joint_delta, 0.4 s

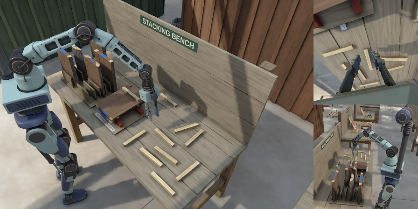R joints 14 63 -19 71 11 40 -135, 606 -314 107, 6 -21 -98, 96 27 0, 42. Torso joints 447. Base. Camera 191 -1221 1144, 31 65 -69, 90 -43 1

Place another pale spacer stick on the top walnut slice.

R559594497359484514497500 B500500500
